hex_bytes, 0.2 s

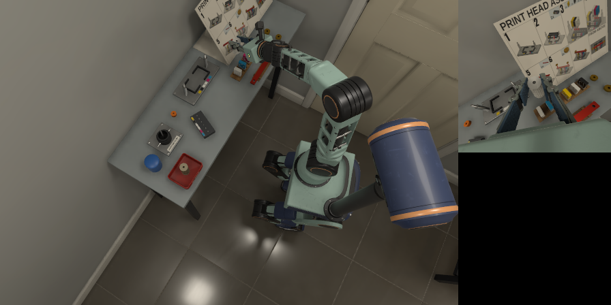R 36 1065 806, -50 59 64, 78 0 62, 30. Base. Camera 1252, 0 95 31, 100 0 0

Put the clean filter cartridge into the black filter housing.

7B85A77B08A77EF78DD3A800800800
